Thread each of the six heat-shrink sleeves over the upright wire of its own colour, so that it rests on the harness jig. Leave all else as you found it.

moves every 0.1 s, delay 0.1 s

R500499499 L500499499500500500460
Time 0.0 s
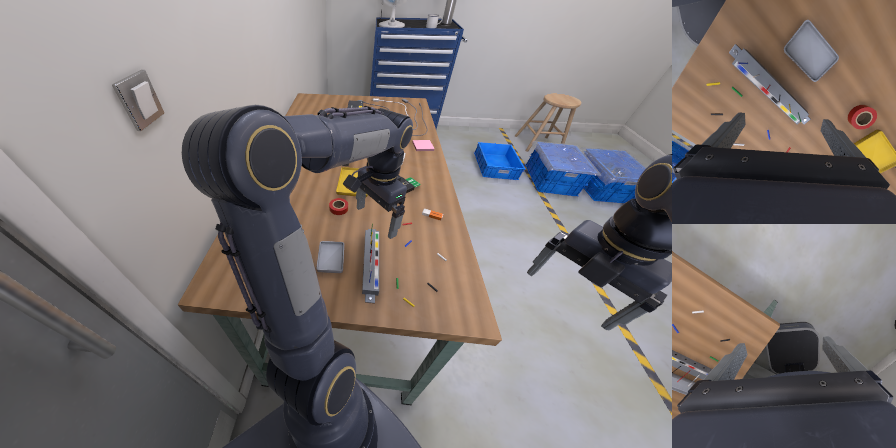C545 R599604310500600500556500417110e576545235 L525617370500600500445500583110e477537312

R501499492 L505495500501498498460
R504500481 L513489503504496496460
R507499468 L527491508506495494500
R510499458 L541500513506494493460
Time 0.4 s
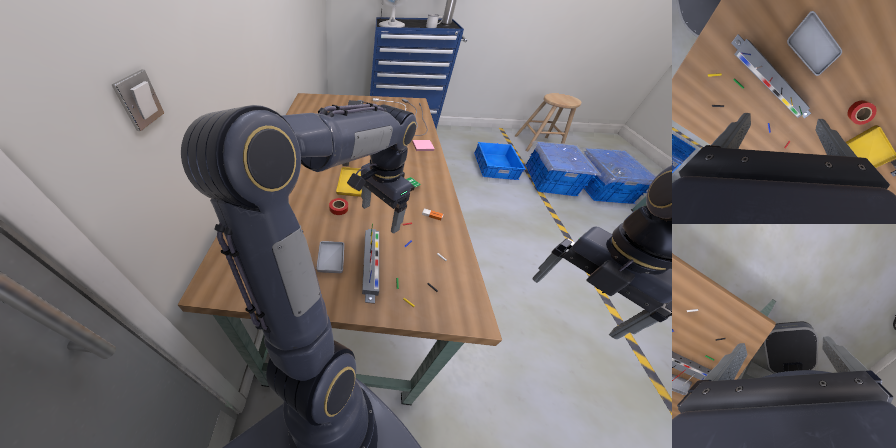C545 R601604303500600500556500417110e577542229 L531614372505600505440499580080e477537312

R510499458 L547512515505494493460
R509499464 L546521515505495493460
R505499474 L538531512505495494469
R503499483 L528540508505495494500
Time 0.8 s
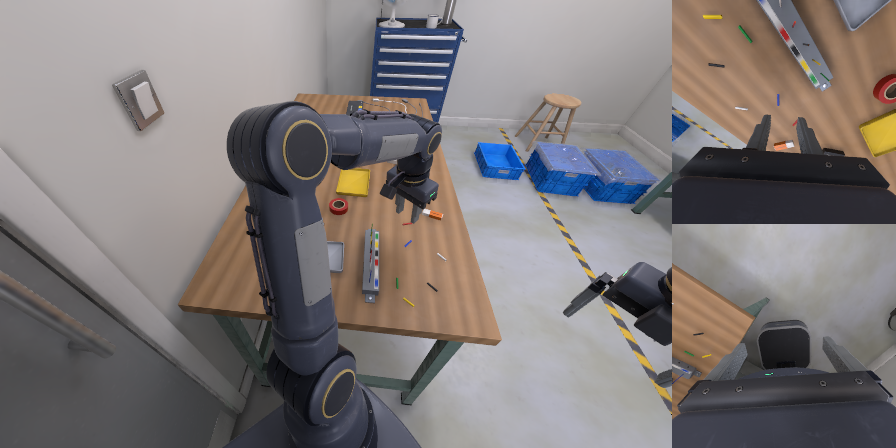C545 R604604289500600500556500417110e576538216 L550623379514598512434500575023e487540322

R501499490 L517543505505496495500
L506538502503497496500
L501529500
R500500499 L499519499501500499500
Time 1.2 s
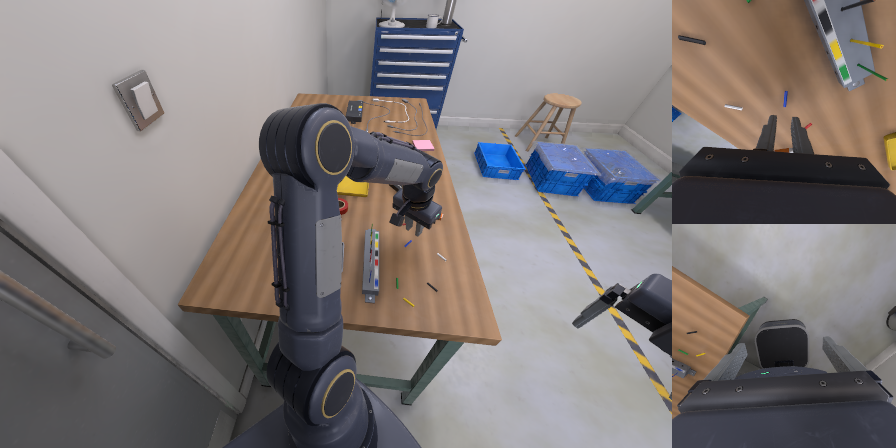C545 R605604286500600500556500417110e576538214 L555639380518597517431500572021e492543327

L499509498
hold
R499499499
hold
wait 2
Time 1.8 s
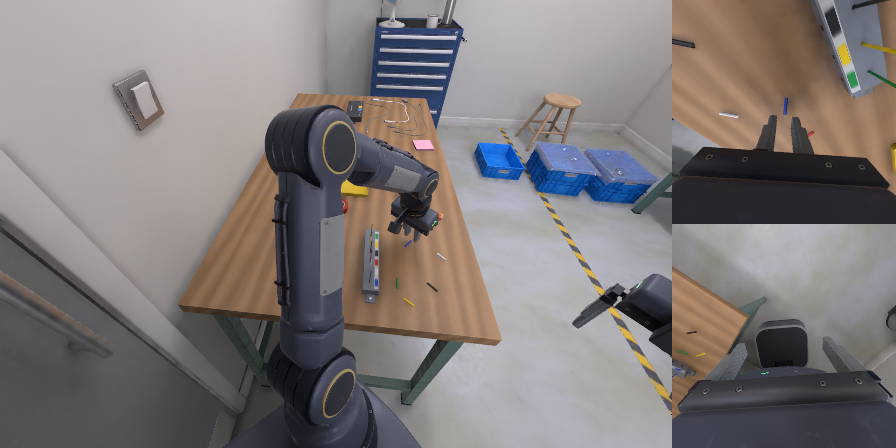C545 R605604286500600500556500417110e576538214 L554642380519597518431500572021e493543327

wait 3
R499499498
hold
L499498499
R500499498
hold
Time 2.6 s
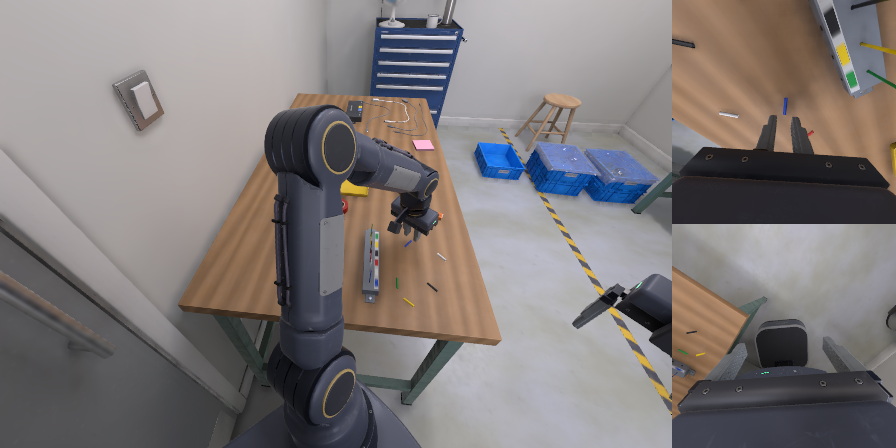C545 R605604286500600500556500417110e576538213 L554642380519597518431500572021e492543327

hold
L500503499
L500508499500499500500
L499511499
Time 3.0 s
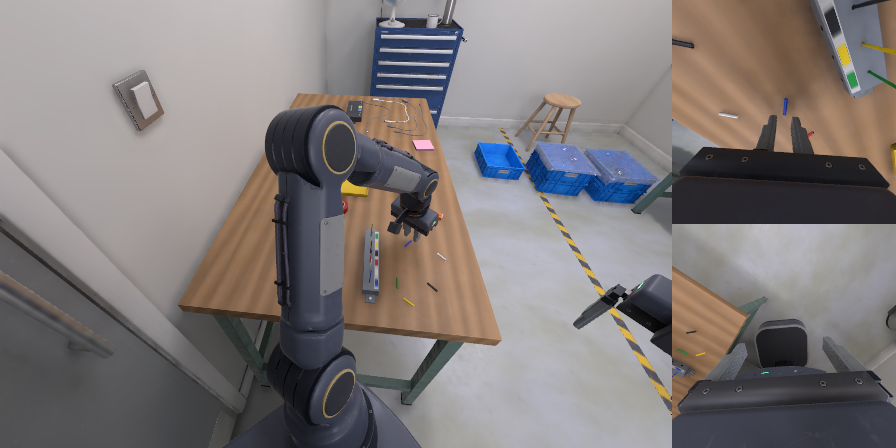C545 R605604286500600500556500417110e576538213 L554643380518597518430500572021e493543328

L499510499
L499508499
L500507499501500500480
L500504499
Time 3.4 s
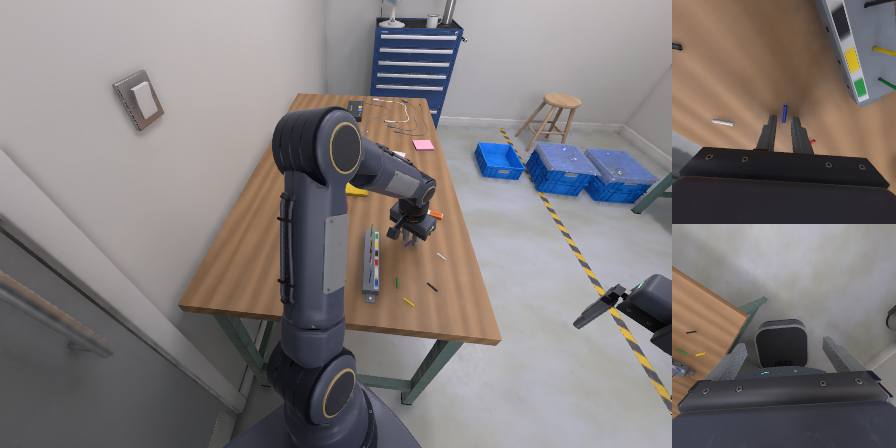C545 R605604286500600500556500417110e576538213 L554648380518597518430500572021e495544329

L500501499
hold
hold
hold
